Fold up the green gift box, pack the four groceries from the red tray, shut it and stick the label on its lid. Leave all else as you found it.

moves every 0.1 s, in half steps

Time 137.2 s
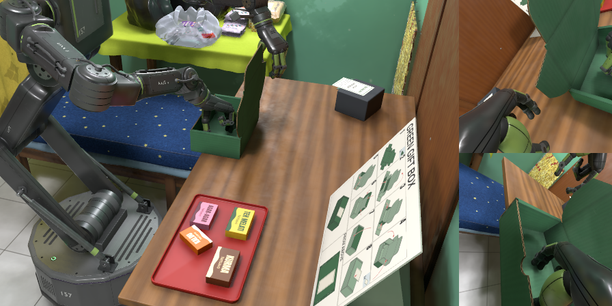C535 R498702564510599490582498557055t514512625i524582625m507582625r490540566l479539559e428633498 L537674612494600506433492574045t515484624i523423625m506424625r490460566l479461560e477635684

L491498425509498505500
Rt507495500 L469496441507500504500
L457498470
L449500495498498499500
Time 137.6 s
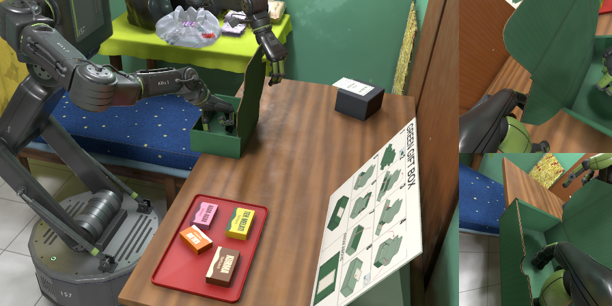C535 R498702564510599490582497557055t514512624i524582625m507582625r490540566l479539559e428633498 L532674600491599511432486572045t515484624i523423625m506424625r490460566l479461560e479633676

L445504508495494496500
L444506507489492491500
L442508497485492487500i501501500
L445510481482492481500
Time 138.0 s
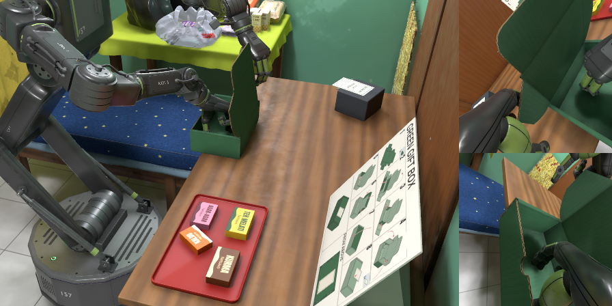C535 R498702564510599490582497557055t514511624i524581625m507582625r490540566l479539559e428633498 L521675602498600503427496569046t515484624i522421625m506424625r490460566l479461560e475637687

Ri500501501 L451508468477492477500i502503500
Rt507496501 L464504463477494477500e484526515
Rt507497501 L479498460482496481500
L487496460488496484500
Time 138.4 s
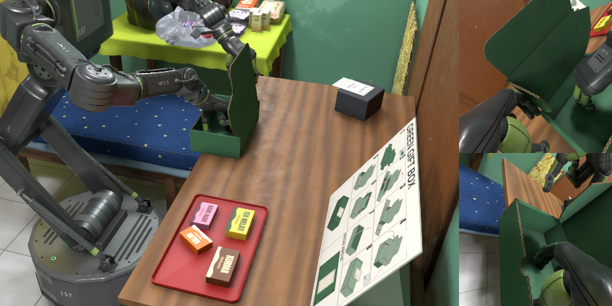C535 R498702564510599490582497557055t514511624i523581625m507582625r490540566l479539559e427633498 L515677596514598488424518562044t515484624i523425625m506424625r490460566l479461560e471643691

L492498464489494485500i502499500
L499500467489494485500i502498500
Rt508496500 L507502471490494484500
L510504474490494484500i501497500
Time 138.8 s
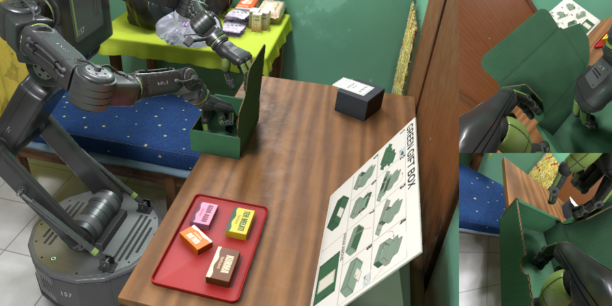C535 R498702564510599490582497557055t514512624i524582626m507582625r490540566l479539559e428633498 L515677589525595481423532556044t515484624i525425625m506424625r490460566l479461560e470648687

L510504474489494485500i500497500m500499501
L515506473490492484500i500497500
Ri501500500 L522508469489492479500
L525510471490490481500i499500500m500497501
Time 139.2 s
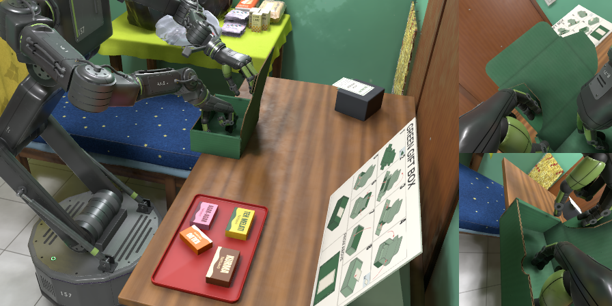C535 R498702564511599490582497557055t514512624i524582625m507582625r490540566l479539559e427633498 L518677584539589475425546548045t515484624i525422625m506426625r490460566l479461560e468655683

Rt508497501 L524510476493488486500m501496500
L494504492500498497500m501495500e500504494
L450496517506512511500e501478533
L427490535513520519500m500496501e501464554
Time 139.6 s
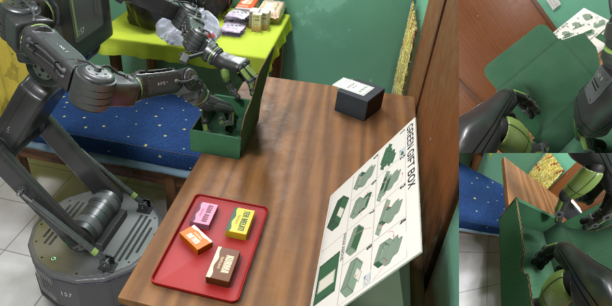C535 R498702563510599490582497557055t515512624i524583625m507582625r490540566l479539559e428633498 L516678583541587474426549546046t515484624i524423625m507423625r490460566l479461560e467657683

L423490542516524522500
Ri500499501 L431488543517526520500
L442488542517526520500
Ri499499501 L461490532514520515500m500502499
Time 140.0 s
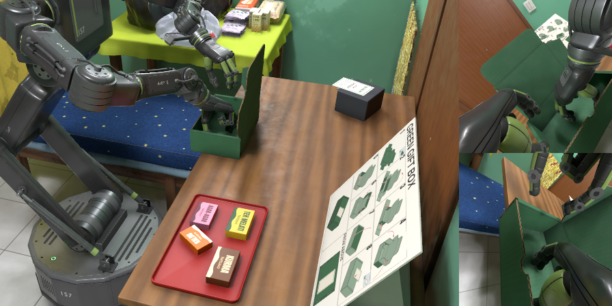C535 R498702564510599490582497557055t515512624i524582625m507582625r490540566l479539559e428633498 L500676592524595478430532564047t515484624i524423625m506420626r490460566l479461560e467648695

L484496515
L499500502503502503500
Ri500499500 Lm500501500
hold
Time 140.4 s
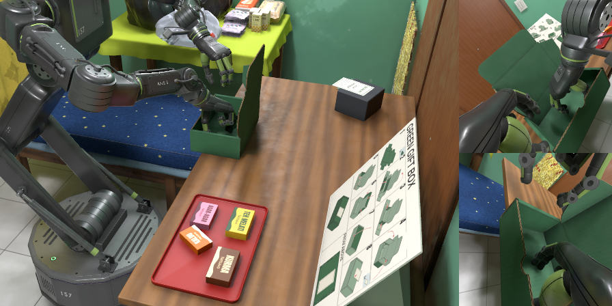C535 R498702564510599490582497557055t514512624i524582626m507582625r490540566l479539559e427633498 L497675594520596480432528568046t515484624i524423625m506422625r490460566l479461560e467646697

hold
R490492494t508494501i500501500m500503500
R490448494497504503500t504498501i500499500m499500500
R492406493500508500500t497512499i500493499m500494499r500500499l500500499e496446483
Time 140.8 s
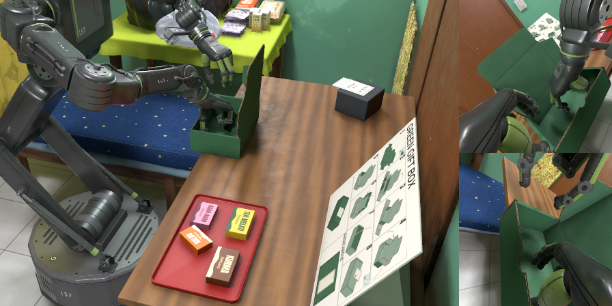C535 R497698563508599489583499556060t521508625i524583625m506583625r490540566l479539559e427631497 L498676594520596481432527568046t515484624i524423625m506423625r490460566l479461560e467646697

R484396488500508500500t496522497i499490499m500490498r500500497l501500497 L494496500
R472416468502508501500t496501499i500496500m500496500r500500501l500500501
R464440444505508504500t498501500i500498501m500499501r500500501l500500501 L497498497502502501500t500505500i500495500m500495500
R459464422507508504500t499493501i501502501m500502502r500500502 L503504479509510502500
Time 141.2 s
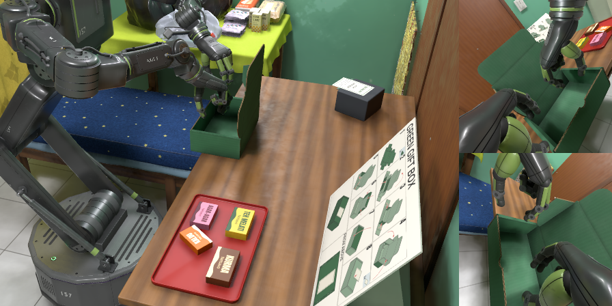C535 R493681558507599490586499551040t516520624i523575625m506576624r490540565l479539559e421621489 L498675594520596481432527568046t515484624i524423625m506423625r490460566l479461560e467645696

R457480406507508504500i500501500 L509508457517520502500i500496500m500496500
R457486401509506505500 L511510448521524503500
R457486401509506505500 L509508450521526503500
R460486406509508505500e417486467 L510508453520524502500
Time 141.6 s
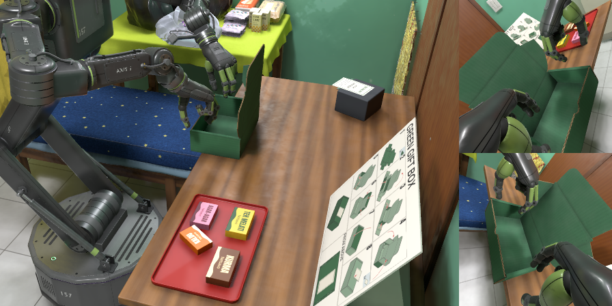C535 R483676535503600496589499546045t515517624i524577625m506577626r490540566l478539559e401619479 L500678584515599493445514582055t515488624i524418625m506418625r490460566l479461560e474642684

R467486410506510505500 L508510454520524502500e528478434
R496488417505516504500 L510520458519522503500e523480438
R529492424503520503500 L512532462514518502500
R557498441500520503500 L512556474508510499500
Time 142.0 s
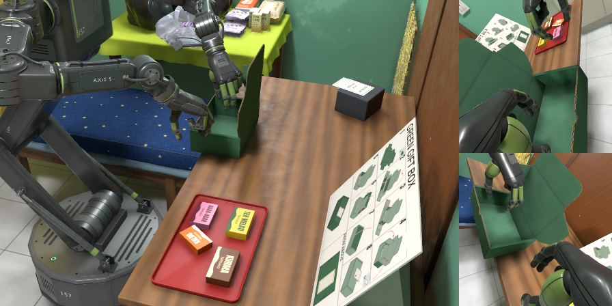C535 R481674516501600501594499535045t515517624i523577625m506577626r490540566l478539559e391617476 L502683574512599505459501591055t515488624i524418625m506418625r490460566l479461560e479639671

R577498458499520504500 L513570485503504500500
R583494475496516507500 L510580495
R580492488496510507500 L503574500498500499500
R573492508495506509500 L495556506
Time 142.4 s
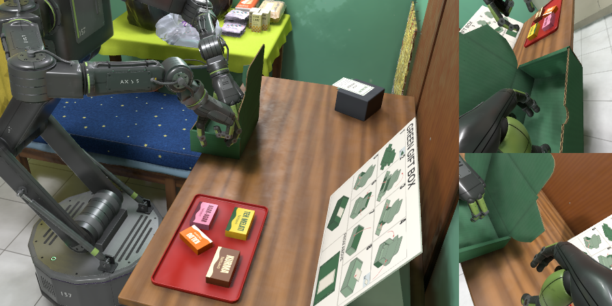C535 R496674509496600500597504525045t515517624i523577625m506577626r490540566l478539559e406617480 L504697572512599506461499592055t515488624i524418625m506418625r490460566l479461560e476647667

R560494529495504509500 L492538509
R542494553495502509500e568490541 L492532512
R526496565495502509500e555488537 L490542515
R513498546e533490523 L492546515
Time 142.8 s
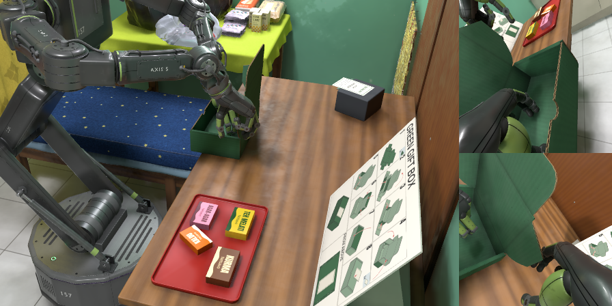C535 R508673519488599497597512522045t515517624i523577625m506577626r490540566l478539559e420615489 L504702572514599504461502592054t513487623i522418625m506418625r490460566l479461560e475649668

R505502515 Lt502501501
Lt503502502i502501501
Li503501501
R502500501 Lt504502502
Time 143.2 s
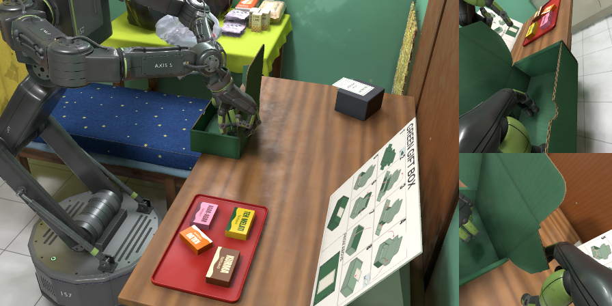C535 R508673520488599497597513522045t515517624i523577625m506577626r490540566l478539559e421615490 L504702572514599504461502592054t513487624i522418625m506418625r490460566l479461560e475649668

Lt504503502
R494500510500500503500 L492546515t504503501
R479502521 Lt504503501
R465504528500502500500 Lt505504501i502501501
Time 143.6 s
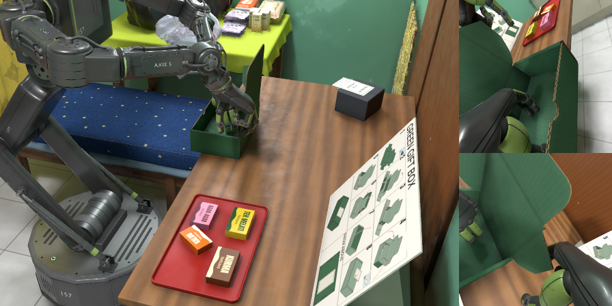C535 R507673522487599497597514522045t515517624i523577625m506577626r490540566l478539559e421614489 L504702572514599504461501592054t513487625i524418625m506418625r490460566l479461560e476649668

R455504524501506496500
R451506526502508489500 Lt506504500
R454510534504508480500 Lt506504500
R465512546507508474500i501497500 Li502500500
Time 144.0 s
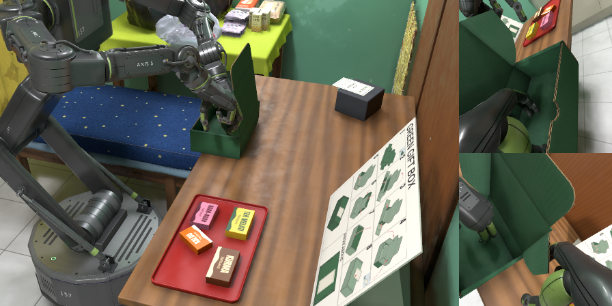C535 R497675528496600499599504516047t515517624i523580625m506577626r490540566l478539559e412615484 L504702572514599504461502592054t513488624i524419626m506418625r490460566l479461560e475649668

R478510552506508468500i501496500 Lt507503501
R491506550505506470500i502495500
R503500542504506474500 Li502500500
R511496539503506479500
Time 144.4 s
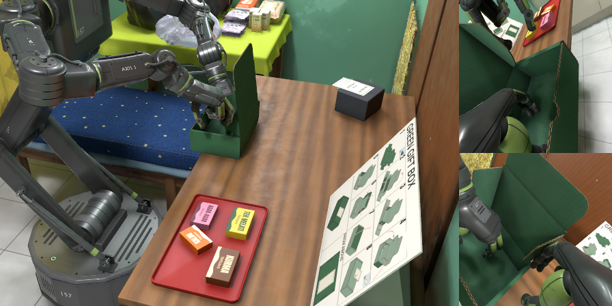C535 R495676537517599502598483509044t515516624i523575625m506577626r490540566l478539559e408621482 L504702572514599504461502592054t514488624i524419625m506418625r490460566l479461560e475649668

R515500532500506482500e512520508 Lt508504501
R519500527500506482500i501501500e513520509
R521502521500506482500i501502500e514526512
R524502515500508482500e511528509 Li501501500
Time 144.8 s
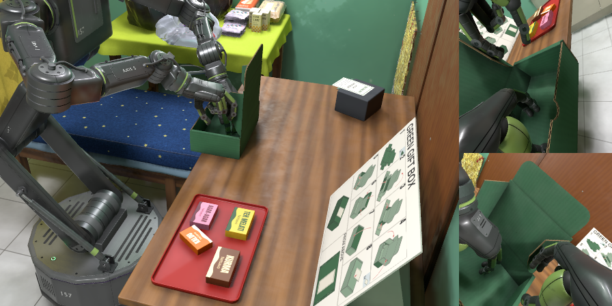C535 R498676542529596502596471504044t515516624i524574625m506577626r490540566l478539559e410626484 L504702572514599504461501592054t514487625i525418625m506418625r490460566l479461560e475649668

R524502515500506482500i500504500e511526509
R527504515500506479500 Lt508505500
R533508513498508475500i500503500m500501499 Lt508506500
R535510512499510477500i500502500 Lt509506500
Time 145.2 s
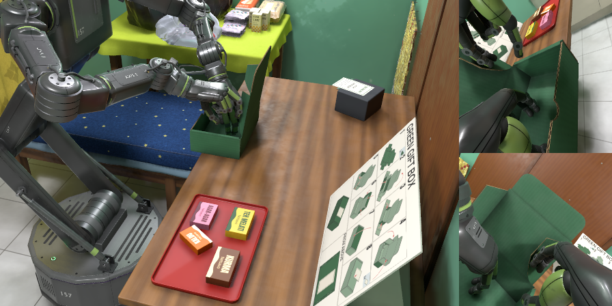C535 R503677544544590500590456499045t515516624i524577625m506575625r490540566l478539559e413634486 L504702572514599505461501592054t514487624i524418625m506418625r490460566l479461560e476649668

R532510509498512485500i499500500 Li500501501
R503504508500504497500
R453496514499490513500m501504501 Lt509506501
R420490512499480523500m501504501e462456464
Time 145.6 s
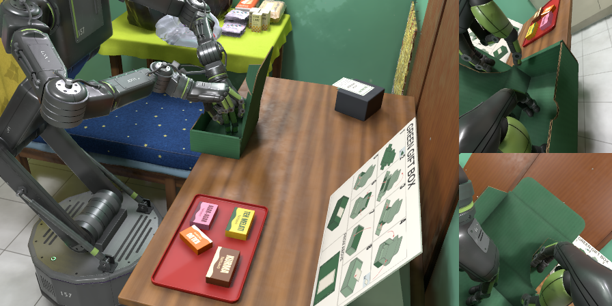C535 R503677547548587498587452497045t515516624i523577625m506576625r490540566l478539559e413637487 L504702572514599504461502592055t514488624i524418625m506418625r490460566l479461560e475649668

R413490509499476526500m501503501 Lt510506501
R421490502499474526500
R426490496498474527500
R446490495497480521500m500499500
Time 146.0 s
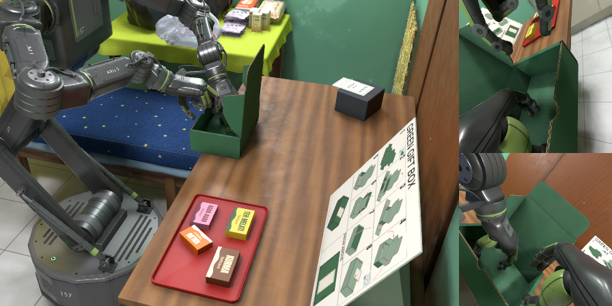C535 R485675548532595504594468514047t515516624i523577625m507579626r490540566l478539559e403626480 L504702572514599504462502592054t514488624i524418625m506418625r490460566l479461560e475649668

R474496499m499498500
Lt511507501
hold
hold
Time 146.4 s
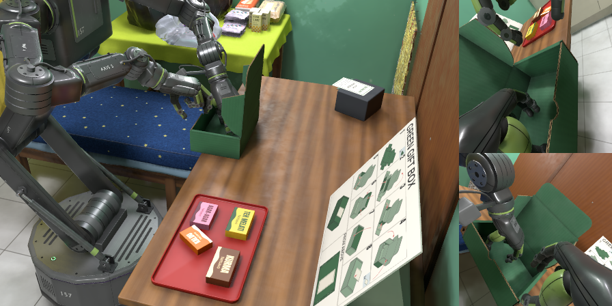C535 R481675548527596505594472518046t515516624i523577625m506577626r490540566l478539559e401624479 L504702572514599504462502592054t514487624i524418625m506418625r490460566l479461560e475649668

Li500501500
Lt512507501
R506502502
R507502501
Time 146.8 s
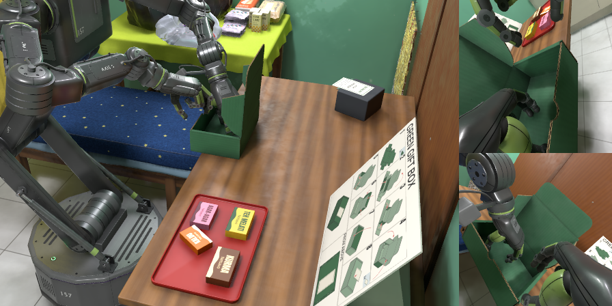C535 R482675548527596505594472518046t515516624i523577625m506577626r490540566l478539559e401624479 L504702572514599505462501592054t514487625i524418625m506418625r490460566l479461560e476649668

Lt512508500
hold
hold
R511478512509512502500t500503500i500499500m500498500 Lt513508500
R519456524517526502500t500512498i500495499m500494498r500500498l501500499
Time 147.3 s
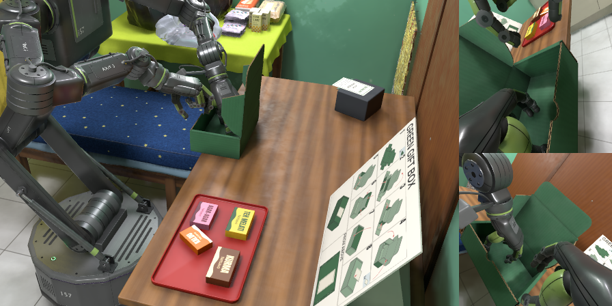C535 R482673548527596507595472514045t515517624i523577625m506577626r490540566l478539559e403624480 L504702572514599504462501592055t514488624i524419625m506418625r490460566l479461560e476649668

R522448530520532502500t500505499i500498500m500497499r500500499l501500500e541490517 Li500500501
R522450530521532500500t501514497i500493499m500493498r500500498l500500498e541486517
R522448527520532499500t500495501i500500501m500502501r500500501l500500501e541490520
R521448524520530499500
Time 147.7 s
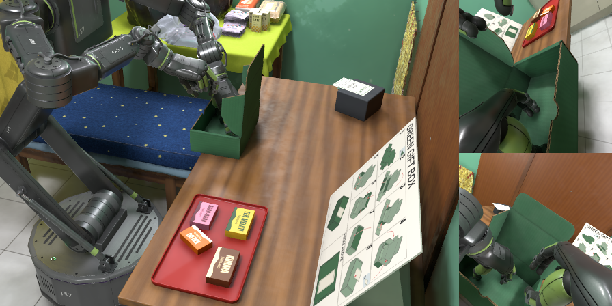C535 R487662555530594515595472486028t516528623i523571625m506571624r490540565l479539558e411622484 L504702572514599504462502592055t514488624i524419626m506418625r490460566l479461560e476649668

R527440518521520497500 Lt514508500
R533430511524512491500
R540420497524502484500
R546414490526494480500e479484487
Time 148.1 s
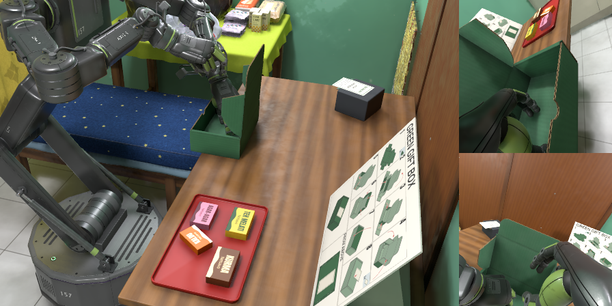C535 R494647557538588528591470472039t515519624i523574626m506575625r490540566l479539560e414620485 L504702572514599504462502593055t515488624i524419626m506418625r490460566l479461560e475649668

R554424484521490482500e484486491
R567438481516492485500e500492500
R581464478509496489500e518496510
R588486476t500505500i500494500m500495500e531500519 Lt513506501i500499500
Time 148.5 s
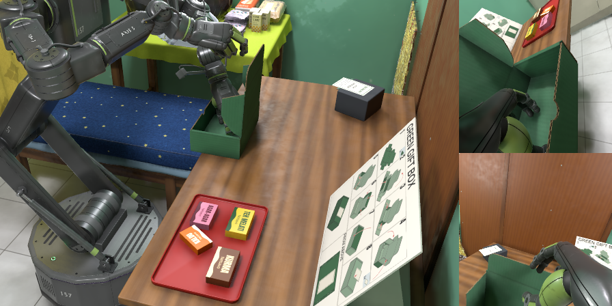C535 R508633553545579541589463473040t515519624i523574626m506575625r490540566l479539560e414618485 L504702572514599504462502592057t517490624i523419626m506418625r490460566l479461560e475649668

R574508480501500498500e528500517
R553530485t500505500i500494500m500495500e519512514 Lt509504501e493516505
R527550494t500504500m500495500e508528507 Lt499497501i500501500m500501500
R507552501i500497499m500499499 Lt495491500i500504500m500504500r500499498l500500498
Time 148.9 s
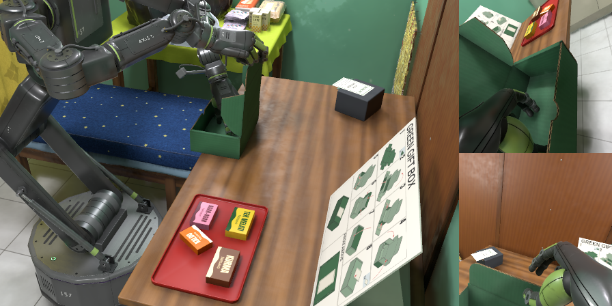C535 R520638550546578542589463473028t515525624i523567626m506569625r490540566l479539560e418620488 L503701572513599505461500592059t522492625i523418625m506418625r490460566l479461560e476648667

R499542502t500512497i500493498m500495498r500500498l500500498 Lt494485499i500506500m500506499r500500497
Rt500503499i500498499m500498499r500500501l501500500 Ll501500497
R503514503t500508498i500495499m500495499r500500499l500500498 Lt497487499i501507500r500500497
Rt501514496i499493498m500492498r500501498l501500498 Lt498492499i501505500m500499500r500500497l501499497
